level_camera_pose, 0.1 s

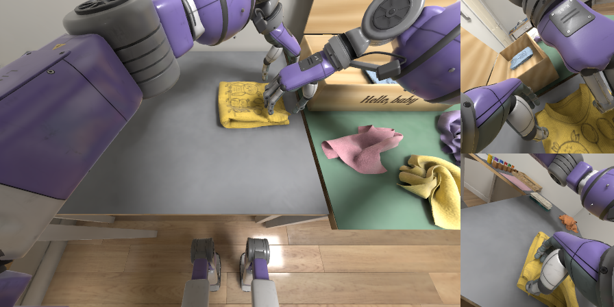R 142 308 297, -6 100 0, -100 -6 -1, 50, tips 15 14 124, 21 79 125, 4 80 126, -13 80 121. L 142 308 431, -7 100 0, -99 -7 -8, 50, tips 15 -14 124, 21 -79 126, 4 -79 126, -13 -80 122. Base. Head 0 62. Camera 361, 0 88 47, 100 0 0
R536577324494600500400494499050t500500500i500500500m500500500r500500500 L535577358493600500401493492050t500500500i500500500m500500500r500500500 B500500500 E500500

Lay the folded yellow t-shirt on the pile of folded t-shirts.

R536579324492600499400492499050 L536580358490600500401490492050
